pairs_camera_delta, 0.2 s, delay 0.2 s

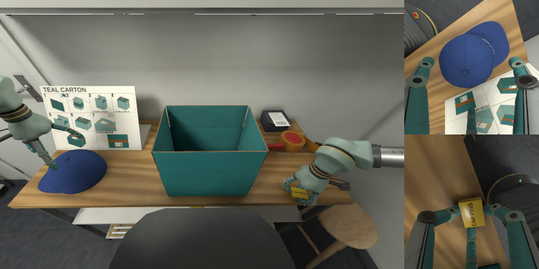R 364 221 560, 0 71 71, -79 43 -43, 41, tips 0 -29 146, 27 15 146, -23 12 145. L -528 55 528, 0 71 71, -100 0 0, 142, tips 0 82 147, 71 -41 147, -71 -41 147. Base. Head 0 45. Camera 1367, 0 -71 -71

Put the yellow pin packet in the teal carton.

R: position x=+0 y=-50 z=-50 rotation rx=+0.0 ry=-0.4 rz=-0.4 grip=-15 thumb thumb_x=+0 thumb_y=+7 thumb_z=-2 index index_x=-9 index_y=-9 index_z=-4 middle middle_x=+3 middle_y=-1 middle_z=-2 | L: position x=+0 y=+0 z=+0 thumb thumb_x=+0 thumb_y=+0 thumb_z=+0 index index_x=+0 index_y=+0 index_z=+0 middle middle_x=+0 middle_y=+0 middle_z=+0 | base forward=+0 left=+0 turn_left=+0.0 | head pan=-0.1 tilt=+0.0
